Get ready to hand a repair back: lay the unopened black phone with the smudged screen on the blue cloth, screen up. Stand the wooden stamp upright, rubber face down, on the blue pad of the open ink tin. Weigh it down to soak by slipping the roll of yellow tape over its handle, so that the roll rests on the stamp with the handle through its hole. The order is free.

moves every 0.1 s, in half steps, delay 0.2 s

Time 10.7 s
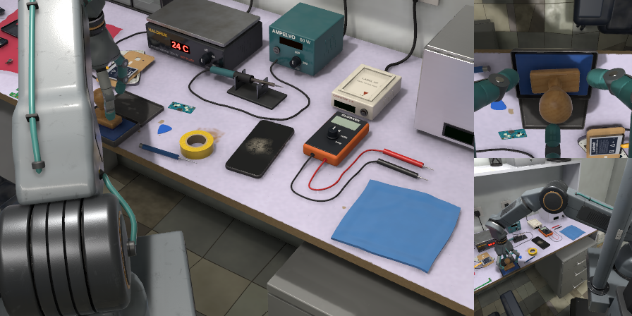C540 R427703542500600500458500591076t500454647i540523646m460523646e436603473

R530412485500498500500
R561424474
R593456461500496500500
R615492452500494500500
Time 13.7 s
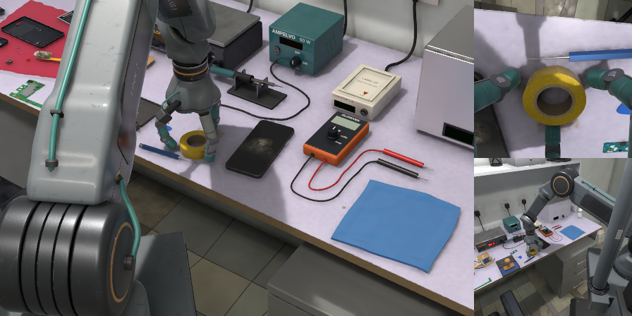C540 R471716524500600500451500587066t500459647i536521647m464520646e463597470

Rt500506498i491495498m509495498
Rt500511496i485491495m515492495
R501494498t500513497i483490495m517491495
R501476498
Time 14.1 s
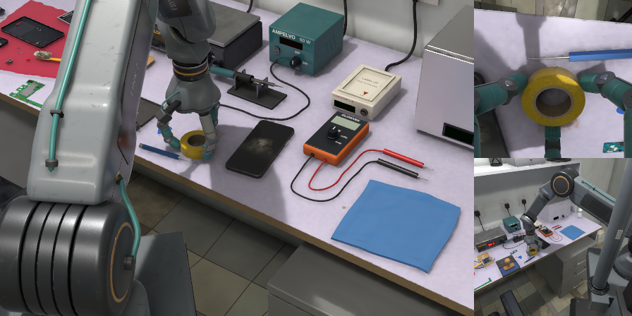C540 R471716524500600500452500587056t500464646i531518646m469518646e463597470

R501450498t500512497
R501418498500496500500
R498396499500492500500
R486382504500488500500
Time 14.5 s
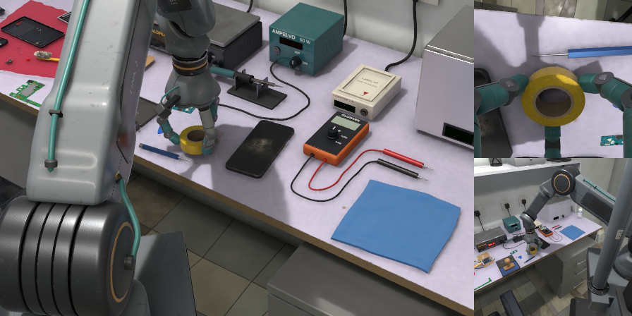C540 R471712524500600500452500587055t500465646i531518646m469518646e462595469

R469382511500486500500
R439400524500486500500
R415426533500484500500
R393458543500484500500
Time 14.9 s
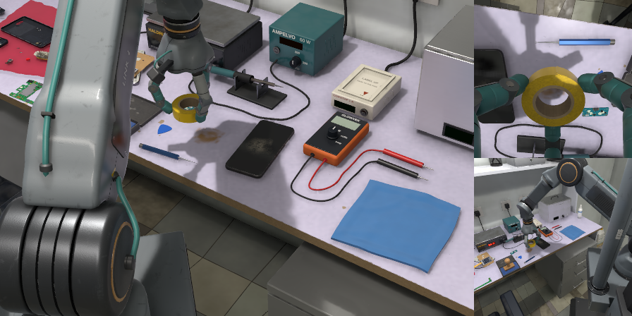C540 R467692526500600500445500584055t500465646i531518646m469518646e459583462

R384480546500484500500
R379492547500484500500
R379498547500484500500
R386500545500484500500
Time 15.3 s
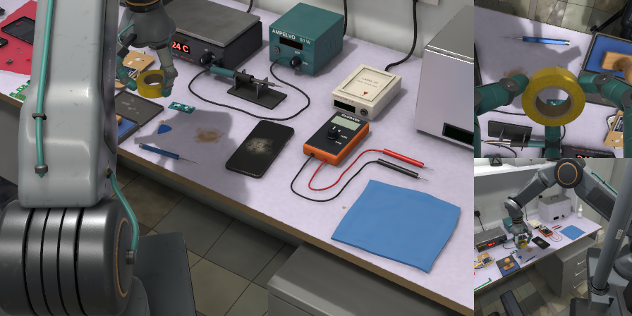C540 R449687533500600500438500578055t500465646i531518646m469518646e449585464

R396506540500486500500
R418512532
R440520522502494501500
R467516512501496503500
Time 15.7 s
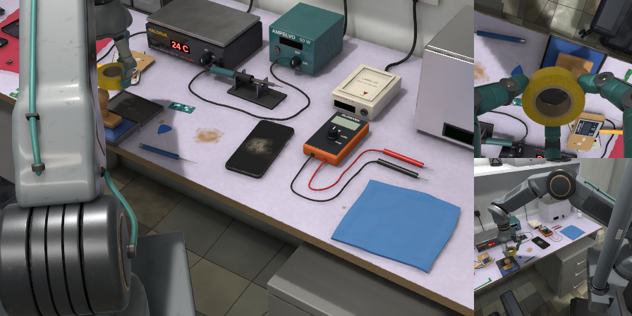C540 R433688539501600500432501574055t500465646i531518646m469518646e441591467

R484508505
hold
hold
hold
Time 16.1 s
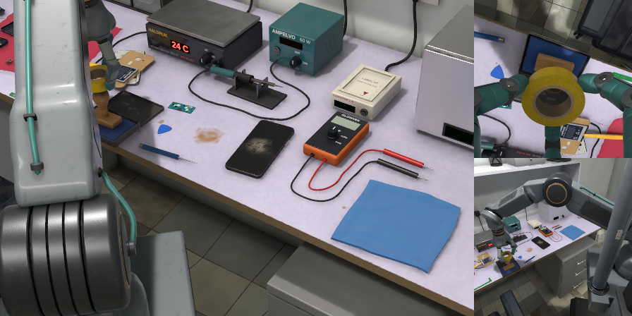C540 R426690542500600500431500572055t500465646i531518646m469518646e437596470

R503498499
hold
hold
R503498499
hold
R503498499
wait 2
R501514498i485490495m515491495
R501532498
R501550498
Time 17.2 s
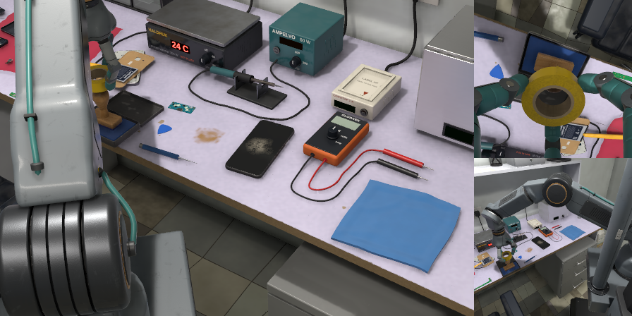C540 R427690542500600500431500572055t500465646i531518646m469517646e437596470

R501560498
R501564498
R501562498
R501556498
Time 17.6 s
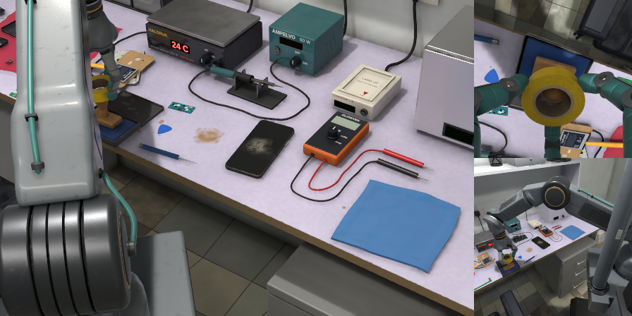C540 R427697542500600500431500572055t500465646i531518646m469517646e437600471

R501546498
R501532498
hold
hold
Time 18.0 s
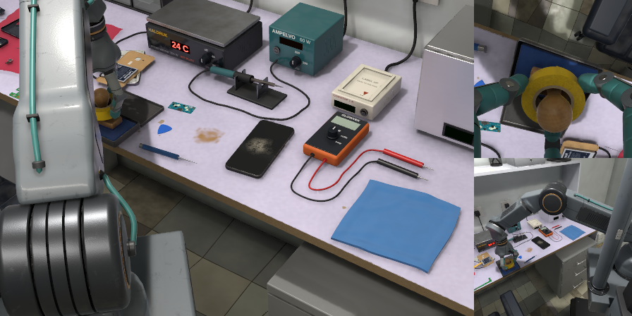C540 R427708542500600500431500572055t500465646i531518646m469517646e436606474

hold
R503498499t500509498i489492497m512493497
Rt500503499i496497499m504498499
R503496499t500499500i501501500m499501500
R501492498t500497500i503502500m497502500
R501472498t500495500i504502500m496502500
R501446498t500483500i514508500m486508500
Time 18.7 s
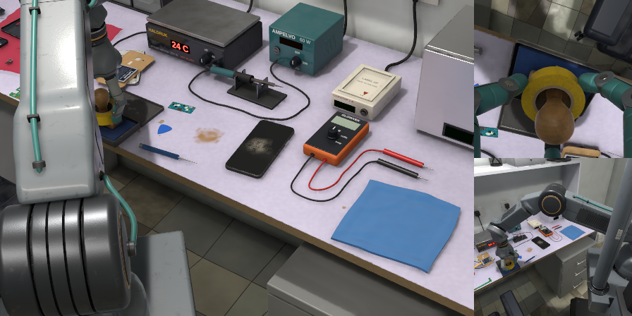C540 R427709542500600500431500572058t500463646i533519646m467518646e436606474

R503414497500498500500t500473500i523513500m477513500
R512396496500496500500m480512500
R540404488500492500500
R575428478500488500500
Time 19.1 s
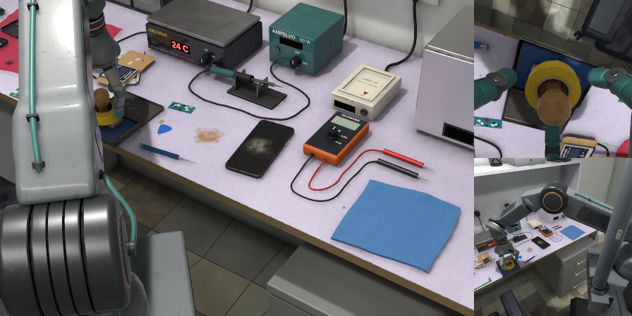C540 R427700542500600500430500572100t500441647i550528647m450528647e437600471

R605462469500486500500
R621490464498484499500i501501500
R628506464498484499500
R630512463500484500500
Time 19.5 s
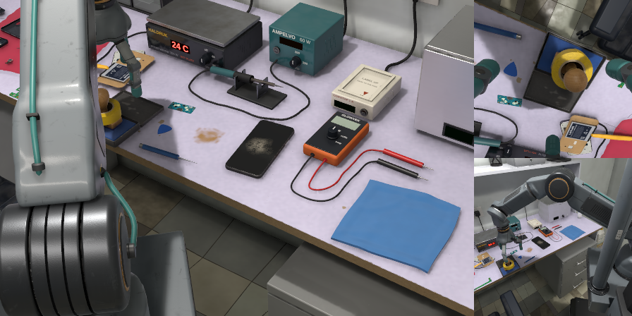C540 R438689539500600501426499567115t500434646i557532646m443533646e445591467

R632514464501486498500
R631514461501486498500
R630514463501486498500
R630514463500486500500
